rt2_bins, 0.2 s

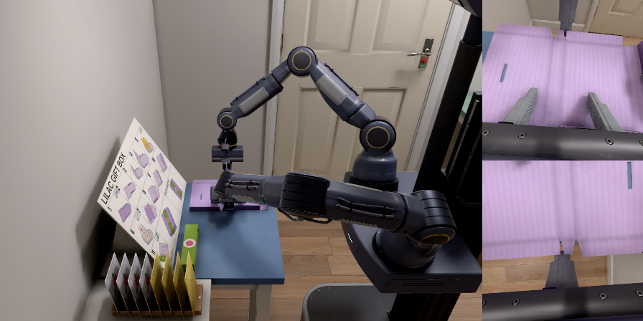R 547 -255 2, -1 25 -97, 100 1 0, 0. L 543 -116 17, 1 -65 -76, -100 -2 0, 70. Base. Camera 530 929 880, -2 -83 -56, -100 2 1

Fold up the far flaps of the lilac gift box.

0 128 131 136 110 128 129 255 128 128 128 128 128 128 92 128 128 128
